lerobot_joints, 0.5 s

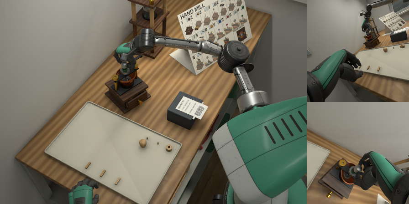R joints 132 66 -105 84 75 -75 45, 618 -433 1036, 3 0 -100, 90 -43 3, 9, tips 14 31 105, 18 64 106, 6 45 63, -10 42 56, -22 42 51. L joints 67 48 -43 94 115 -57 -35, 562 86 970, 1 -55 -83, -41 76 -51, 16, tips 15 -32 124, 21 -62 125, 4 -62 125, -13 -63 122, -28 -65 109. Torso joints 172. Base. Camera 256 473 2004, 16 -61 -78, -97 -25 -1
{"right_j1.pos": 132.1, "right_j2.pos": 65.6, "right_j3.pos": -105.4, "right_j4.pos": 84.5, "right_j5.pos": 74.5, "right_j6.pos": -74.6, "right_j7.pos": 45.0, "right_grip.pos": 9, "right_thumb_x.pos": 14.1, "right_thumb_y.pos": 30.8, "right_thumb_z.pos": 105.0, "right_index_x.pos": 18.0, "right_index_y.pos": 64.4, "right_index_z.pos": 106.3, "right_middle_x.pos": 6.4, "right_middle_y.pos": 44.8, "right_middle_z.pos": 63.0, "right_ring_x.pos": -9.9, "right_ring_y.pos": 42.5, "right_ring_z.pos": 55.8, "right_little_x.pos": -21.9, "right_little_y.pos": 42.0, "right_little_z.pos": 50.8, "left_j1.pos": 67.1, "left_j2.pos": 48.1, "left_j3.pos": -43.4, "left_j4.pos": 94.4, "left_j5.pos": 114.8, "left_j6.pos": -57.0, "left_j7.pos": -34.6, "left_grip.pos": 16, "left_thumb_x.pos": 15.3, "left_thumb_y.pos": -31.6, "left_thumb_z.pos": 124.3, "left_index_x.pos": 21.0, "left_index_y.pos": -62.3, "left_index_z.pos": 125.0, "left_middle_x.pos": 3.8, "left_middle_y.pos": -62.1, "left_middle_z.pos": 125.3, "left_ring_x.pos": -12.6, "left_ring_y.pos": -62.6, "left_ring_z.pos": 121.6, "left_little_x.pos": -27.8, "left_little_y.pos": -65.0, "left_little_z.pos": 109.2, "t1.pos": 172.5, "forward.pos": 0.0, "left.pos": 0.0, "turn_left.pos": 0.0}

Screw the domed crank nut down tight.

{"right_j1.pos": 130.7, "right_j2.pos": 64.1, "right_j3.pos": -106.4, "right_j4.pos": 84.1, "right_j5.pos": 72.3, "right_j6.pos": -75.9, "right_j7.pos": 51.5, "right_grip.pos": 0, "right_thumb_x.pos": 20.5, "right_thumb_y.pos": 56.7, "right_thumb_z.pos": 89.0, "right_index_x.pos": 23.7, "right_index_y.pos": 35.9, "right_index_z.pos": 89.7, "right_middle_x.pos": 6.4, "right_middle_y.pos": 44.8, "right_middle_z.pos": 62.9, "right_ring_x.pos": -10.4, "right_ring_y.pos": 42.0, "right_ring_z.pos": 56.4, "right_little_x.pos": -21.5, "right_little_y.pos": 42.0, "right_little_z.pos": 50.6, "left_j1.pos": 67.4, "left_j2.pos": 47.6, "left_j3.pos": -43.6, "left_j4.pos": 93.6, "left_j5.pos": 114.6, "left_j6.pos": -57.3, "left_j7.pos": -34.8, "left_grip.pos": 16, "left_thumb_x.pos": 15.4, "left_thumb_y.pos": -31.4, "left_thumb_z.pos": 124.3, "left_index_x.pos": 21.0, "left_index_y.pos": -62.4, "left_index_z.pos": 124.8, "left_middle_x.pos": 3.9, "left_middle_y.pos": -62.6, "left_middle_z.pos": 125.0, "left_ring_x.pos": -12.6, "left_ring_y.pos": -63.1, "left_ring_z.pos": 121.7, "left_little_x.pos": -27.8, "left_little_y.pos": -64.2, "left_little_z.pos": 109.2, "t1.pos": 171.9, "forward.pos": 0.1, "left.pos": 0.1, "turn_left.pos": 0.0}
